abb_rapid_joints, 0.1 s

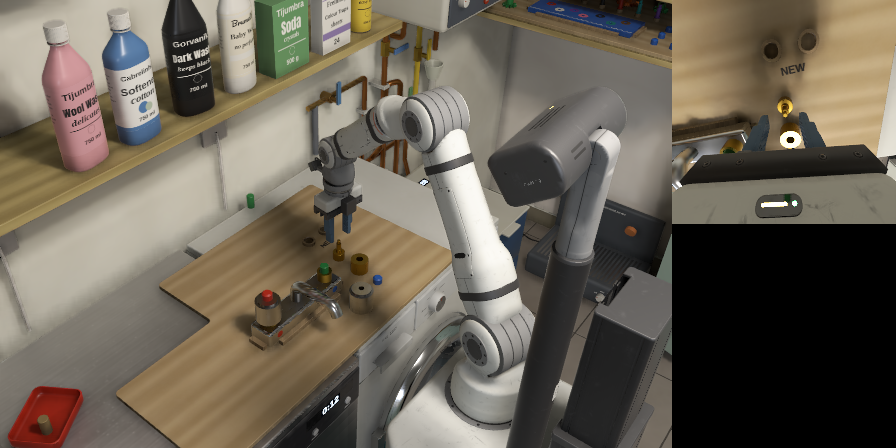R joints 17 29 103 0 49 -10, 563 -153 91, -1 1 -100, -12 -99 0, 43. Torso joints 480. Base. Camera -306 886 1147, 51 -61 -61, -77 -64 0
MoveAbsJ [17.0,28.8,102.9,0.2,48.8,-10.4], vmax, fine, tool0;
g_MoveTo 42.7;
Set_torso [480.5];
Set_base [0.0,0.0,0.0];

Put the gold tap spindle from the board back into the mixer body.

MoveAbsJ [17.2,29.0,102.9,0.0,48.4,-10.4], vmax, fine, tool0;
Set_base [0.1,0.0,0.0];
